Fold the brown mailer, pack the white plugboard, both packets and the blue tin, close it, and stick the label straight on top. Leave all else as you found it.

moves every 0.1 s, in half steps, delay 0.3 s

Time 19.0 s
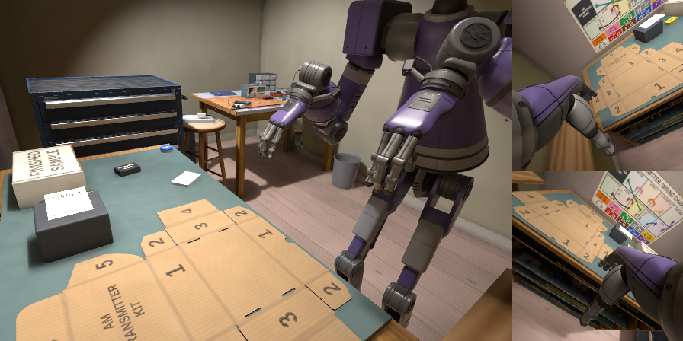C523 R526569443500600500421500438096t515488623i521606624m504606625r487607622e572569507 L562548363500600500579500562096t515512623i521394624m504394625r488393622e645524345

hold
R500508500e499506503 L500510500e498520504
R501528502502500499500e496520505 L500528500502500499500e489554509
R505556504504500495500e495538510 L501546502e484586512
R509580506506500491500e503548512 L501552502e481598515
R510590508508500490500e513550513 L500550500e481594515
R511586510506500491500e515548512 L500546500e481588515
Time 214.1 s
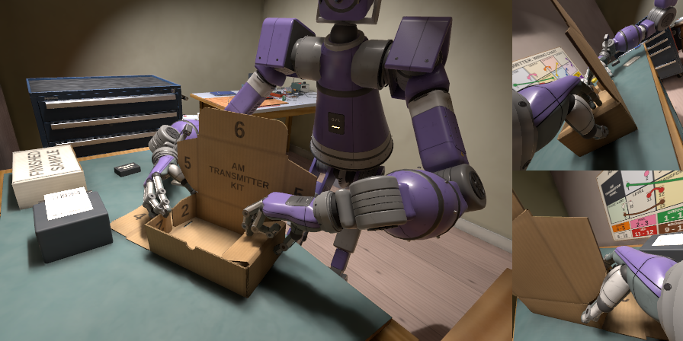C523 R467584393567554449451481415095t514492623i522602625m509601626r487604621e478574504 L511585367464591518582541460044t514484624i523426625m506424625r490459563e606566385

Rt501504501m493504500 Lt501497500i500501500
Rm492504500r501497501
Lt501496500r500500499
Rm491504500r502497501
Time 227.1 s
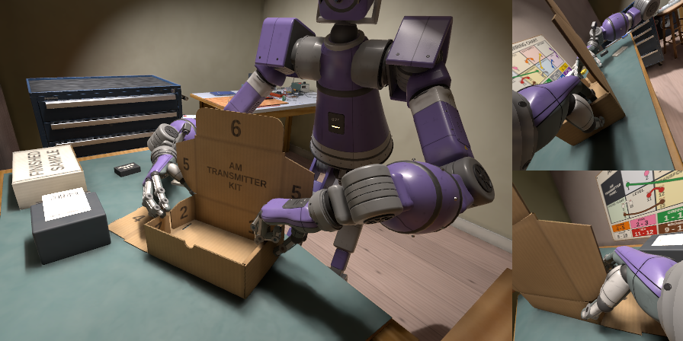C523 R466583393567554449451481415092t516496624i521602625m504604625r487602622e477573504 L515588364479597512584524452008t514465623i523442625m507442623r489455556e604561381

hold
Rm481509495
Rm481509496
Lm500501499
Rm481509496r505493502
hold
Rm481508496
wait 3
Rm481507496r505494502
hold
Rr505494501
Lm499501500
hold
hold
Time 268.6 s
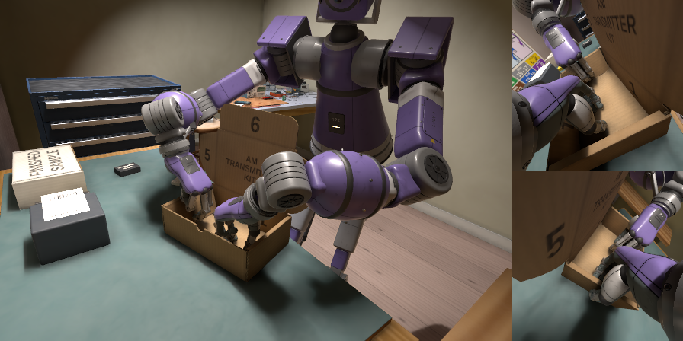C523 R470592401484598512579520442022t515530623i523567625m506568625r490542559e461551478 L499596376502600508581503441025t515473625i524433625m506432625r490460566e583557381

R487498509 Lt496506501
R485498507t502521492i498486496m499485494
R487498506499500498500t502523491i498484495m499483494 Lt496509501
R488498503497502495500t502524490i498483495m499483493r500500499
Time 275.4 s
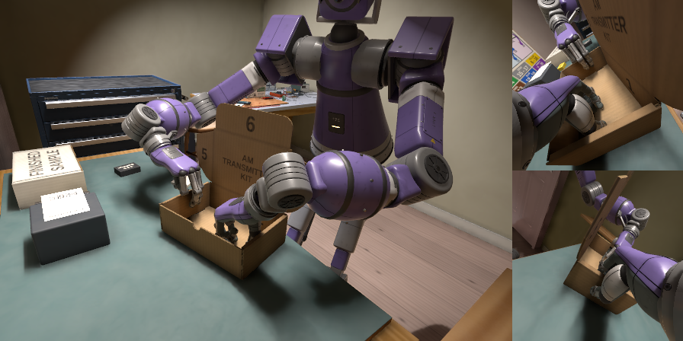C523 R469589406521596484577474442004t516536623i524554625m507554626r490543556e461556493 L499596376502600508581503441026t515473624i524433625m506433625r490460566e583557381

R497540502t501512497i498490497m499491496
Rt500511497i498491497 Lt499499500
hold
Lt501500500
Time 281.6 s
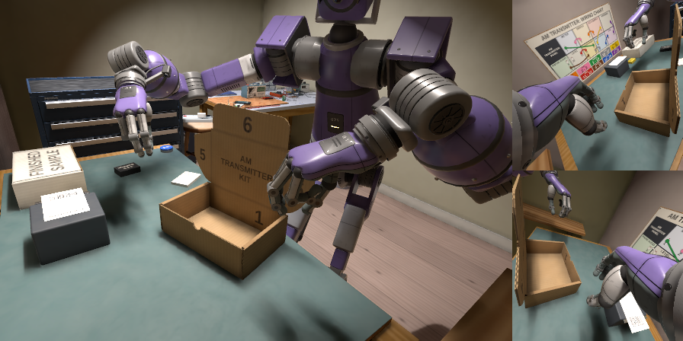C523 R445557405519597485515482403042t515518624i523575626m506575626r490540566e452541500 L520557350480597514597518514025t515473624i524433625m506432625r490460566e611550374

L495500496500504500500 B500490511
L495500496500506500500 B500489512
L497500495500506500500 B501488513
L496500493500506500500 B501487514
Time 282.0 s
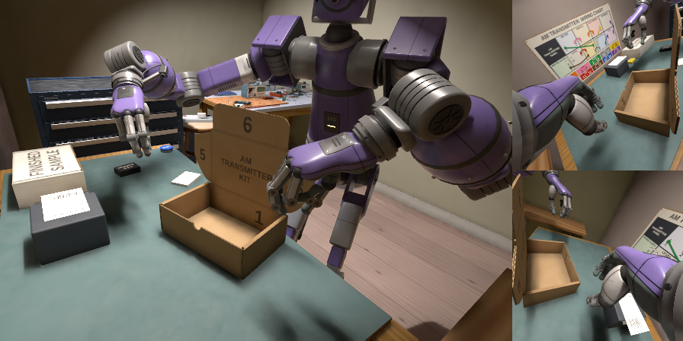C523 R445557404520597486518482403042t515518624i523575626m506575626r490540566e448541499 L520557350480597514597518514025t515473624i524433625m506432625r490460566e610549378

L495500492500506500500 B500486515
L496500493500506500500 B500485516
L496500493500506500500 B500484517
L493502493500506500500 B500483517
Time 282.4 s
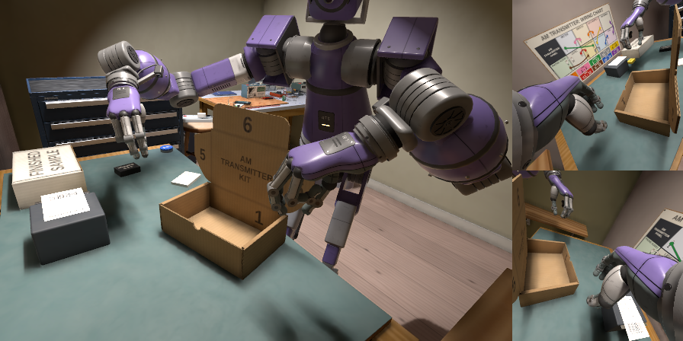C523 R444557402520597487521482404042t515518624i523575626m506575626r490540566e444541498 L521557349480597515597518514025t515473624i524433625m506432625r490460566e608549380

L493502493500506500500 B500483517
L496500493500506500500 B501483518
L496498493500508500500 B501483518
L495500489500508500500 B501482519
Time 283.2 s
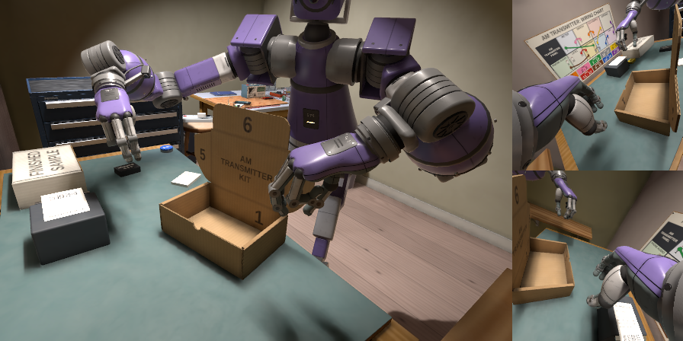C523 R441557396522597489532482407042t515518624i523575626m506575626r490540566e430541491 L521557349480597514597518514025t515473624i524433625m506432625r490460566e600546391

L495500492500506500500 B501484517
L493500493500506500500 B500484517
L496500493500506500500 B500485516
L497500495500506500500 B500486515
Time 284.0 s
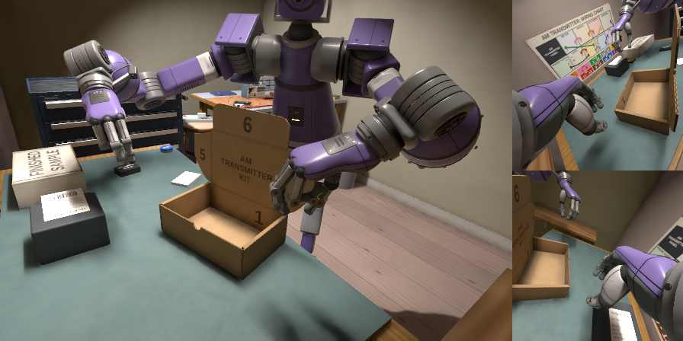C523 R439557392522597491540482410042t515518624i523575626m506575626r490540566e421541486 L522557349480597514597518514025t515473624i524433625m506432625r490460566e594543398

L498500497500504500500 B500492509
L500500496 B501493508
L498500497500502500500 B501494507
L498500497 B500495505
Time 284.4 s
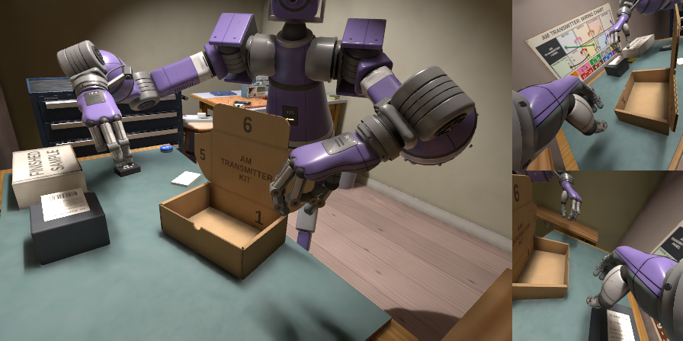C523 R438557390523597492543482412042t515518624i523575626m506575626r490540566e416541483 L522557349480597514597518514025t515473624i524433625m506432625r490460566e591542401

L499500498500502500500 B500496503
hold
hold
hold
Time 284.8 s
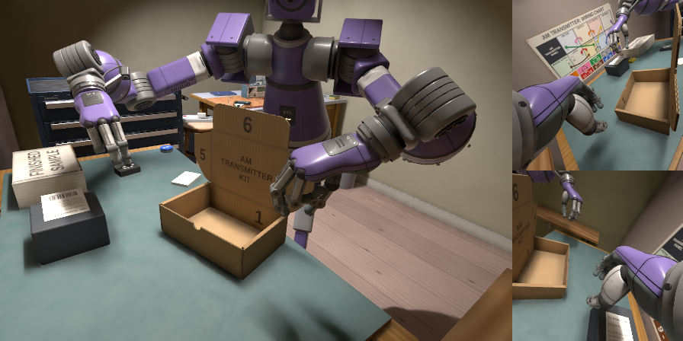C523 R438557389523597492544482412042t515518624i523575626m506575626r490540566e415541481 L522557349480597514597518515025t515473624i524433625m506432625r490460566e589541402

hold
L500500500
hold
hold
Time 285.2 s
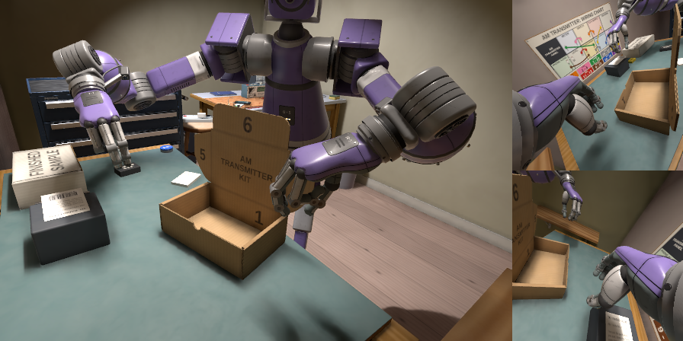C523 R438557389523597492545482412042t515518624i523575626m506575626r490540566e414541481 L522557349480597514597518514025t515473624i524433625m506432625r490460566e589541402

hold
R513508546500486504500t500496500i500504500m500504500
R524518594499472510500t500490500i500509500m500510500
R530522618499464513500t500485500i500514500m500514500
R531520615500462512500t500483500i500517500m500517500
R533522614502462511500t500486500i500514500m500514500
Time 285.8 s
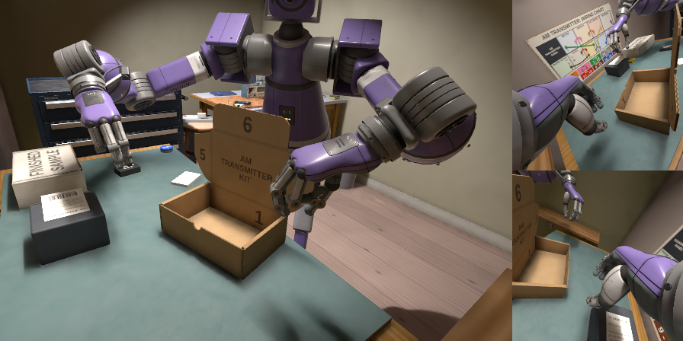C523 R440558395521598494550483415046t515517625i523577626m506577626r490540566e412541489 L522557349480597515597518514025t515473624i524433625m506432625r490460566e589541402

R531522615500464512500
R532522620500462512500
R530522618499462510500e488388589
R532524613501462509500e492334569
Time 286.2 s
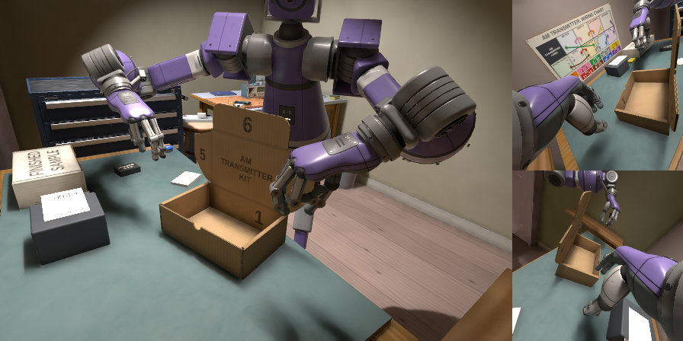C523 R446563419514599497572488431084t515498625i524597626m506596626r490540566e409535507 L522557349480597515597518514025t515473624i524433625m506432625r490460566e589541402

R532530605502464511500e504318540
R523542585501470509500e511382517
R514558560500476507500
R507574533500480504500
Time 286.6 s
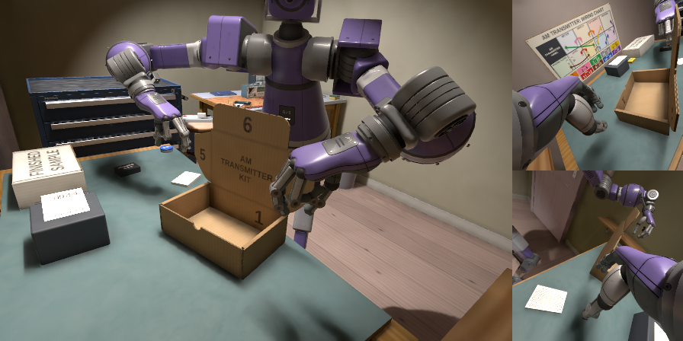C523 R452567442506600499588495452087t515496625i524598626m506598626r490540566e407505522 L522557349480597514597518514025t515473624i524433625m506432625r490460566e589541402

R503580512500486504500
R501556502
R500520500501498502500
hold
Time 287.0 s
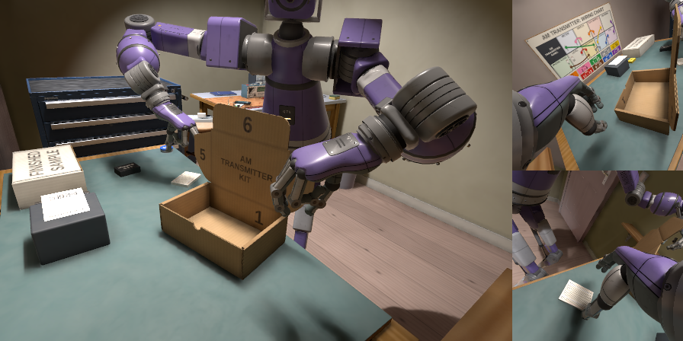C523 R455580453501600500595499468087t515496625i524598626m506598626r490540566e407507522 L522557349480597514597518514025t515473624i524433625m506432625r490460566e589541402

hold
hold
hold
R500498500
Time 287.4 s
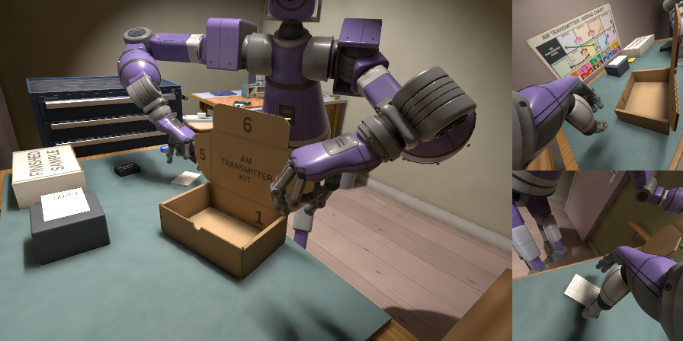C523 R455585453500600500595500469087t515496625i524598626m506598626r490540566e407510521 L522557349480597514597518514025t515473624i524433625m506432625r490460566e589541402

hold
R497498499
hold
R500500500
hold
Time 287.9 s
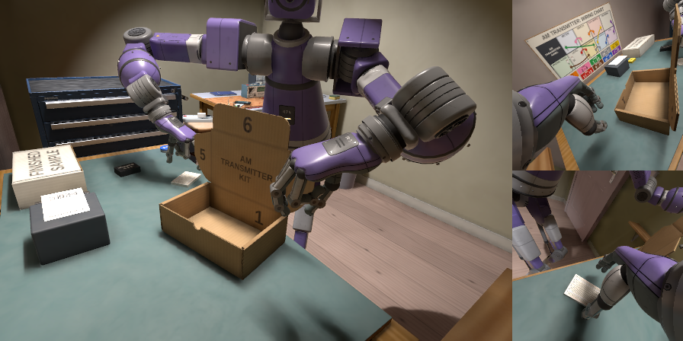C523 R455585453500600500595500469087t515496625i524598626m506598626r490540566e407510521 L522557349480597514597518514025t515473624i524433625m506432625r490460566e589541402

R500512500t500504500i500497500m500496500
R500530500
R500544500i500497500
R502542499t500503500i500497500m500496500
R502536499t500504500m500496500
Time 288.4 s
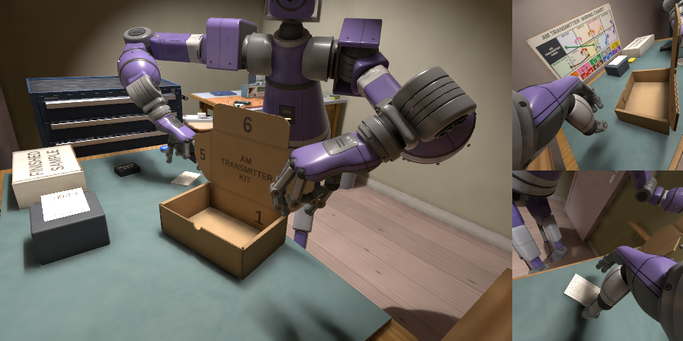C523 R454586453500600500595500469083t515498625i523596626m506596626r490540566e407513521 L522557349480597514597518514025t515473624i524433625m506432625r490460566e589541402

R501532502i500497500m500496500
R501522502t500503500i500497500m500496500
R500510500t500503500m500495500
Rt500503500i500497500m500495500
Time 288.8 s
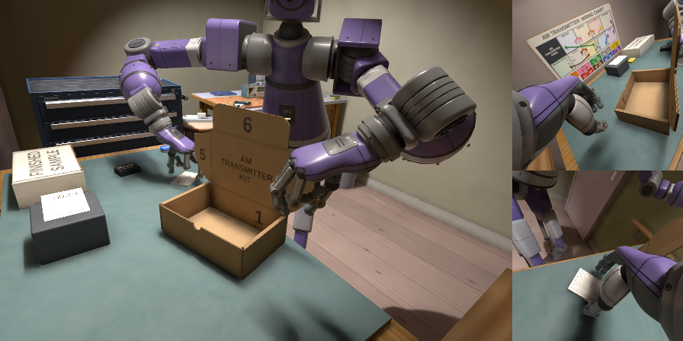C523 R455595453500600500595500469075t515502625i523593626m506591626r490540566e408520521 L522557349480597514597518514025t515473624i524433625m506432625r490460566e589541402

Rt500503500m500495500
Rt500503500i500497500m500495500
Rt500503500i500497500m500495500
Rt500503500m500495500
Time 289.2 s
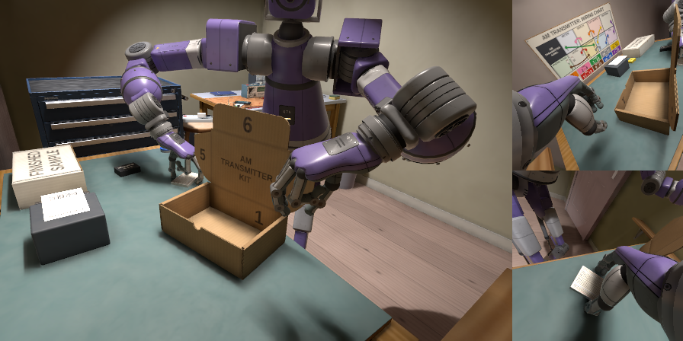C523 R455597453500600500595500469067t515506625i523589626m506587626r490540566e408521521 L522557349480597514597518514025t515473624i524433625m506432625r490460566e589541402

Rt500503500i500497500m500495500
Rt500503500i500497500m500495500
Rt500504500i500497500m500495500
Ri500496500m500494500
Rt500504500m500494500
Rt500499500i500496500m500499500
Ri500495500
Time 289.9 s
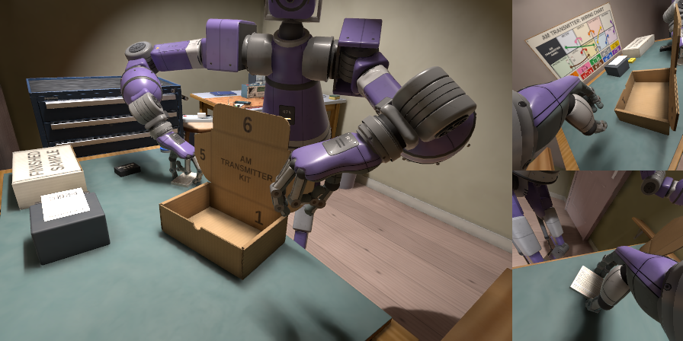C523 R455597453500600500595500469055t515512625i523583626m507580626r490540566e408521521 L522557349480597514597518514025t515473624i524433625m506432625r490460566e589541402

hold
Rt500501500i500500499m500499500
R500494500t500508499i500498499m500495499r500500499
R500482500t501515498i500495499m500492498r500500497
R500462500t501518498i499491499m500491498
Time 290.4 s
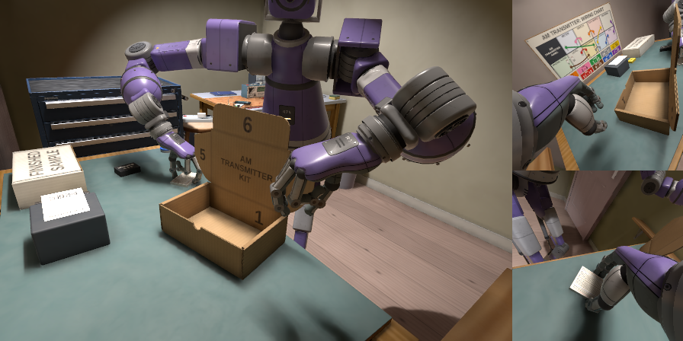C523 R455597453500600500595500469054t515510625i523579626m507580626r490540566e408521521 L522557349480597514597518514025t515473624i524433625m506432625r490460566e589541402

R500444500r500500497
R500450500t501518498i499490499m499490498r500500497
R500472500
Rr500500497
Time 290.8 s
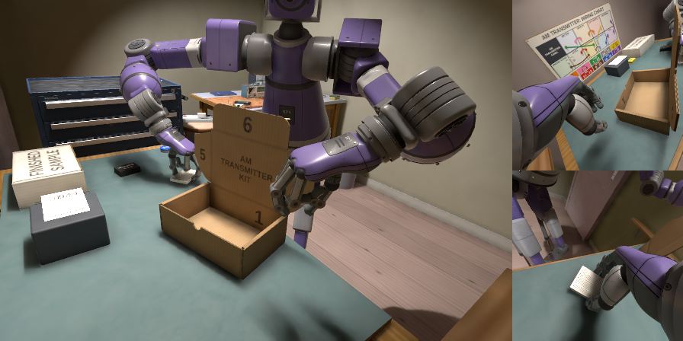C523 R455593453500600500595500469050t515513624i524579625m507578625r490540564e407518521 L522557349480597514597518514025t515473624i524433625m506432625r490460566e589541402

hold
Rr500501497
R498478485500502500500
R492440458500504500500
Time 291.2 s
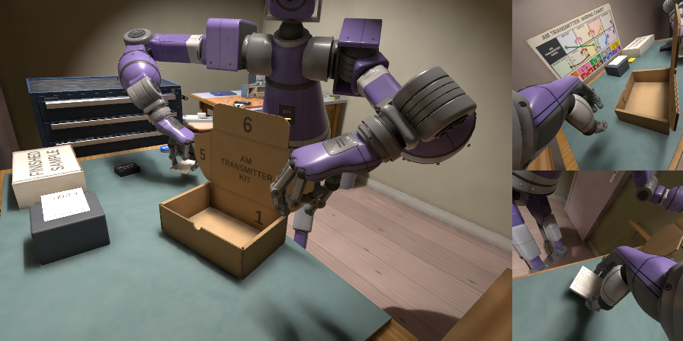C523 R455586453500600500595500469050t515513625i523578625m506577625r490540560e407511521 L522557349480597514597518514025t515473624i524433625m506432625r490460566e589541402

R488428429500506500500r500501498e502592473
R484450408500508500500e509636440
R484474394500510500500e516632407
R486482381500510500500r500501499e523602383
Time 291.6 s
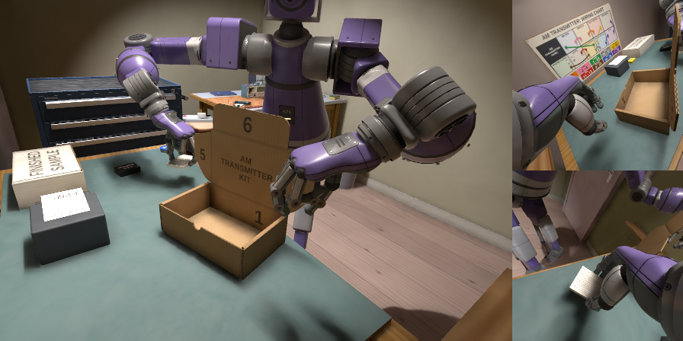C523 R453577445500600500594500467050t515513625i523578625m506577625r490541558e407520519 L522557349480597514597518514025t515473624i524433625m506432625r490460566e589541402

R495486380500508500500e527566378
R512490385500508500500
R532496394499508503500
R557504407499506503500
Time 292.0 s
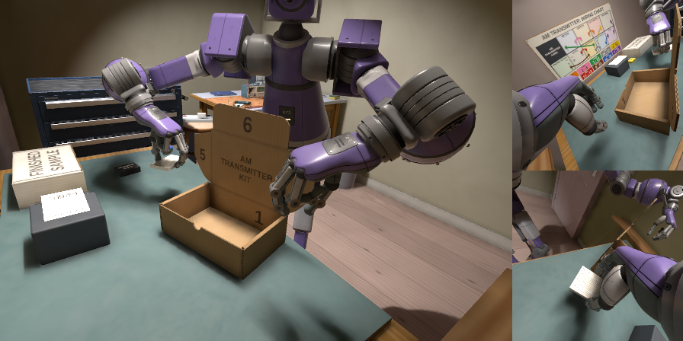C523 R450572422501600500592500461050t515513625i523578625m506577625r490543556e411542498 L522557349480597514597518514025t515473624i524433625m506432625r490460566e589541402

R576508418498504501500
R593514426
R596520434498504501500
R581528448
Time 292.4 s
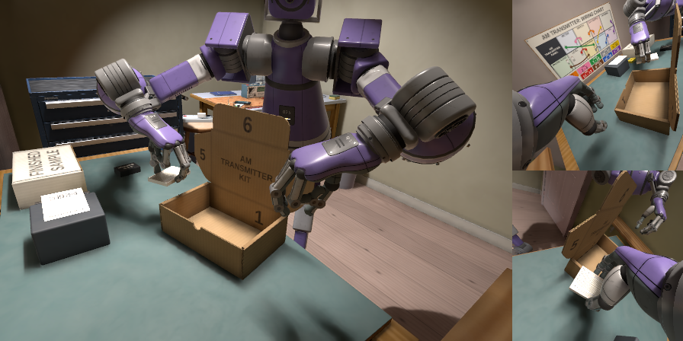C523 R461572402500600501590500457050t515513625i523578625m506577625r490543556e420548476 L522557349480597514597518514025t515473624i524433625m506432625r490460566e589541402

R558540465
R532556484
R512564497t500519497
R500568504
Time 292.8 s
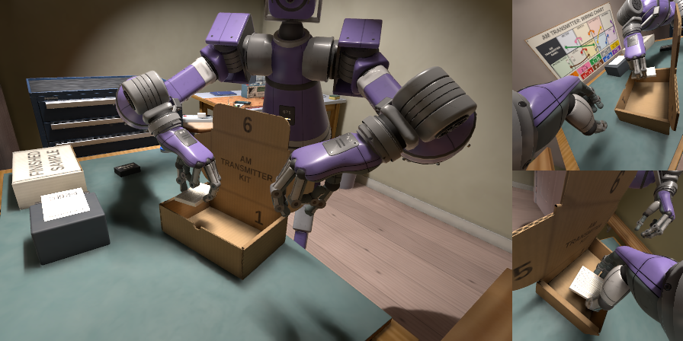C523 R477578391499600501590501456050t515513625i523578625m506577625r490543556e429552463 L522557349480597514597518514025t515473624i524433625m506432625r490460566e589541402

R496562505499500498500
R495550503
R498534501
R501518502
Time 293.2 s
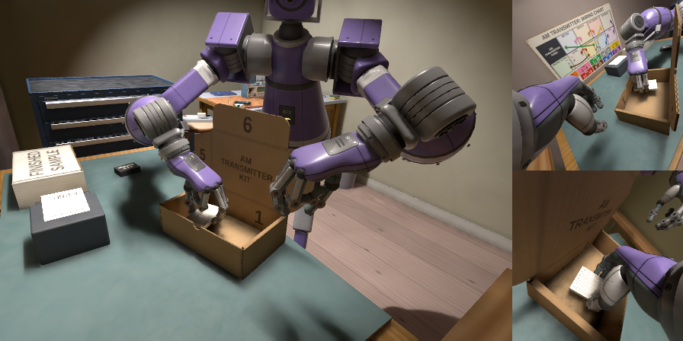C523 R479591391500600500590500456050t515513624i523577625m506577625r490543556e432557466 L522557349480597514597518514025t515473624i524433625m506432625r490460566e589541402

hold
hold
Rt501517498i500492499m500492498
Rt500508499i500496499m500496499
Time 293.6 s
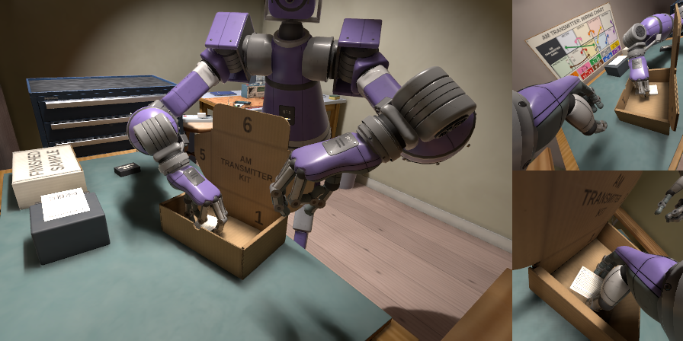C523 R479596391500600500590500456050t515513624i523577625m506577625r490543556e432559467 L522557349480597514597518514025t515473624i524433625m506432625r490460566e589541402

Rt500499500i500501500m500501500
Rt500499500
Rt500499500i500502500m500502500
Rt500498500i500502500m500502500
Rt500497500i500504500m500504500
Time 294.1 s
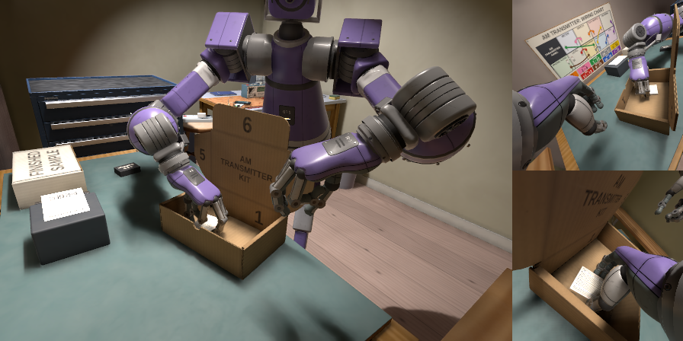C523 R478596391500600500590500456053t514511624i523579625m506579625r490543556e432559467 L522557349480597514597518514025t515473624i524433625m506432625r490460566e589541402

Rt500492500i500509500m500510500r500498504
Rt500492500i500511500m500511500r500497506
Rr500497507
Rr500499506
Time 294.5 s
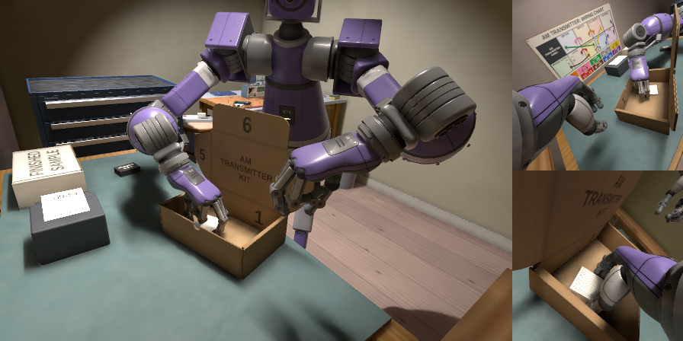C523 R478595391500600500590500456058t514509624i523582625m506582625r490543556e432559467 L522557349480597514597518514025t515473624i524433625m506432625r490460566e589541402

Rt501499500
Rr500501503
hold
R500498500
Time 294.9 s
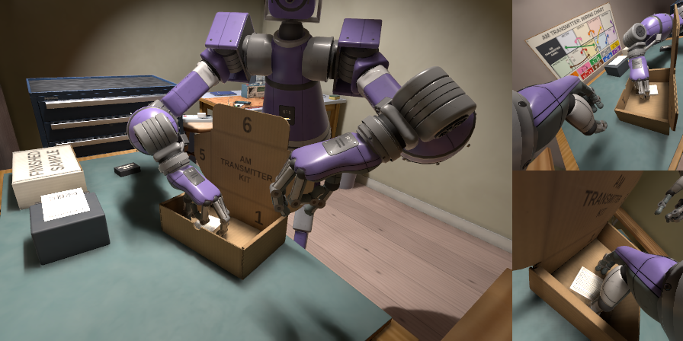C523 R478595391500600500590500456075t515501624i523592625m506592625r490540564e432559467 L522557349480597514597518514025t515473624i524433625m506432625r490460566e589541402

R504464495
R508414490
R498392497
R478406510
R445436528500502500500
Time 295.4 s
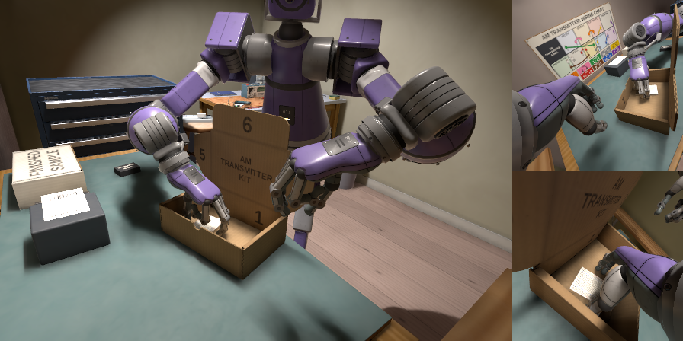C523 R479590390500600500590500455075t515501624i523592625m506592625r490540566e432556465 L522557349480597514597518514025t515473624i524433625m506432625r490460566e589541402

R416462547
R398482563500502500500
R396490571502504499500e443474589
R399496579502508499500
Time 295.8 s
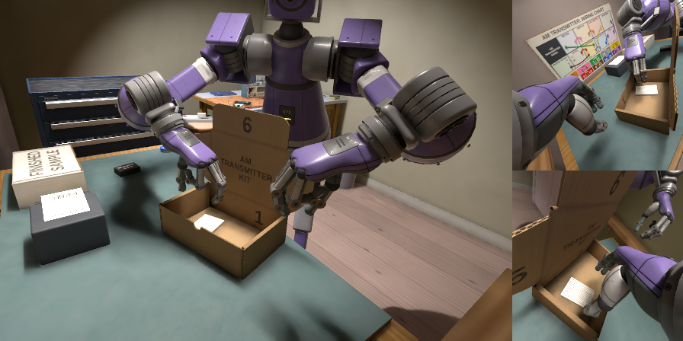C523 R472573393500600500589500455075t515501624i523592625m506592625r490540566e424550469 L522557349480597515597518514025t515473624i524433625m506432625r490460566e589541402

R407500585500510500500
R416506594501512502500
R417508600503514501500
R429508593502512499500
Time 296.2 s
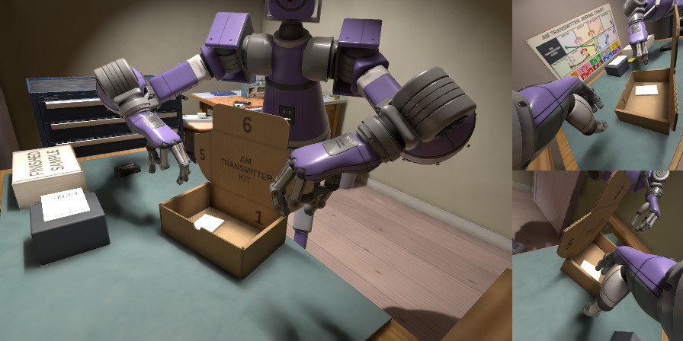C523 R453571407500600500588499452075t515501624i523592625m506592625r490540566e416546483 L522557349480597515597518514025t515473624i524433625m506432625r490460566e589541402

R441506578500510500500
R450506567500510500500
R454506565502510499500e494324554
R453508563503508501500e508318531
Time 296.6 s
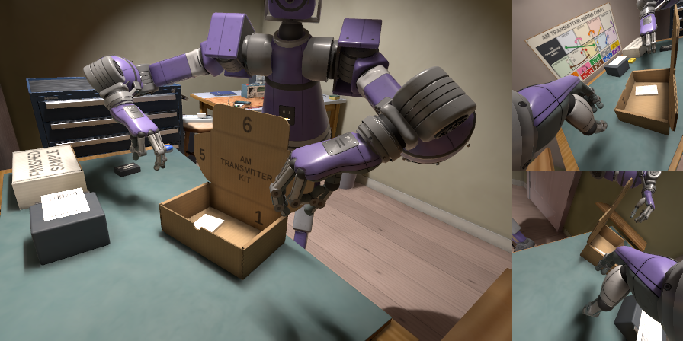C523 R436572427500600500583500444075t515501624i523592625m506592625r490540566e409534510 L522557349480597514597518514025t515473624i524433625m506432625r490460566e589541402

R445508566501510502500
R441514571500512500500
R436522574500510500500
R436536574500508500500
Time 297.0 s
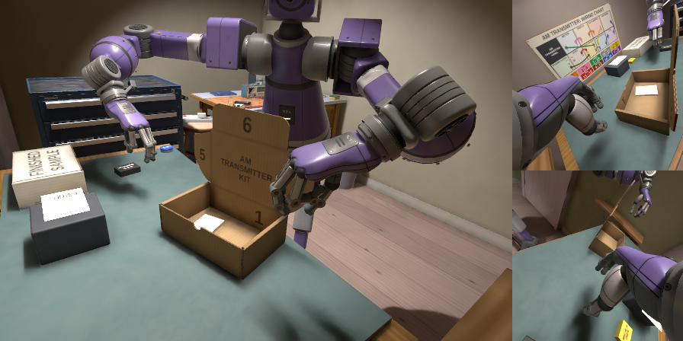C523 R425574442500600500579500438075t515501624i523592625m506592625r490540566e409497523 L522557349480597515597518514025t515473624i524433625m506432625r490460566e589541402

R440546567502506499500
R455540548
R477522524
R494506506501500502500
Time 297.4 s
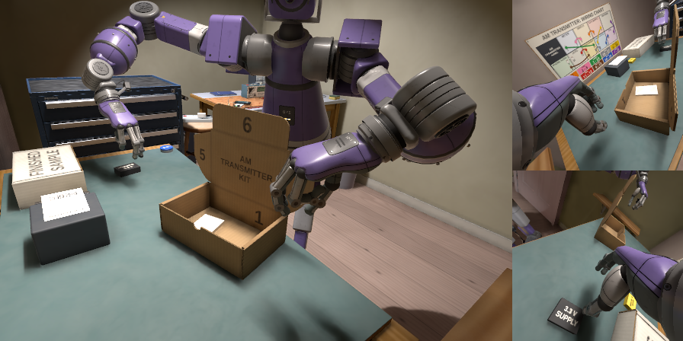C523 R412580457500600499574499433075t515501624i523592625m506592625r490540566e412492529 L522557349480597514597518514025t515473624i524433625m506432625r490460566e589541402

hold
hold
R495520508t500505500i500494500m500495500
R493540514
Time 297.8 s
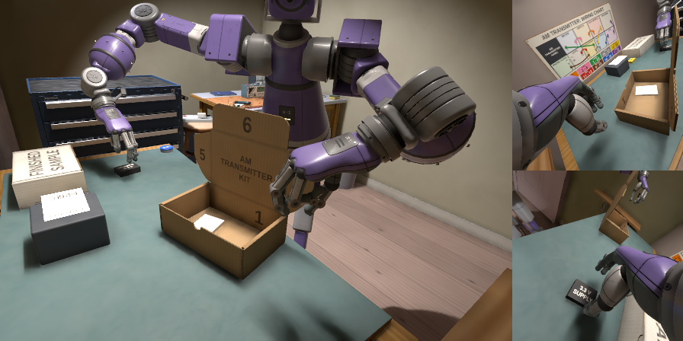C523 R408584461500600500573500432075t515501624i523592625m506592625r490540566e412492529 L522557349480597514597518514025t515473624i524433625m506432625r490460566e589541402

R494546513500502500500i500494500m500495500
R497538507t500504500i500494500m500495500
R499532503t500504500i500495500m500495500
R498528501t500504500i500495500m500495500
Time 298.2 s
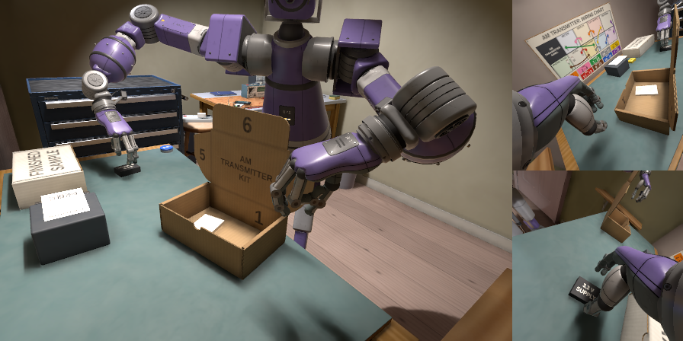C523 R407589463500600500573500432067t515505624i523586625m506587625r490540566e411496529 L522557349480597514597518514025t515473624i524433625m506432625r490460566e589541402

R500518500t500504500i500495500m500495500
Rt500504500i500495500m500495500
Rt500504500i500495500m500495500
R500500500t500504500i500495500m500495500
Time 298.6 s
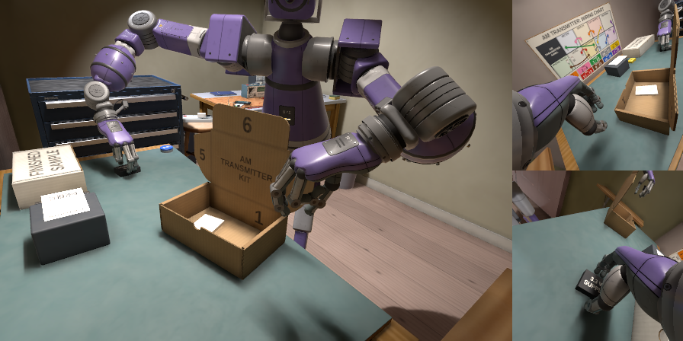C523 R407595464500600500573500432057t515509624i523580625m506582625r490540566e410499528 L522557349480597514597518514025t515473624i524433625m506432625r490460566e589541402

Rt500504500i500495500m500495500
Rt500504500i500495500m500495500
Rt500505500i500496500m500495500
Rt499500500i500501500m500495500
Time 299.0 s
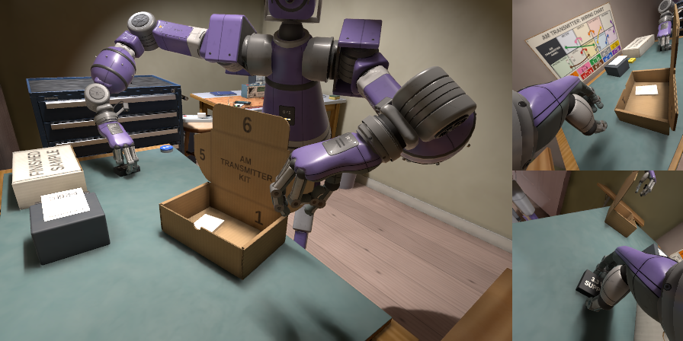C523 R407596464500600500573500432046t515514624i523574625m506576625r490540566e410499528 L522557349480597514597518514025t515473624i524433625m506432625r490460566e589541402

Rt500504500i500499500m500499500
Rt500509499i500496500m500497499r500500498
Rt501515498i500493499m500495498r500500497
R500498500
R500486500t501515497i499492498m500492497r500500497
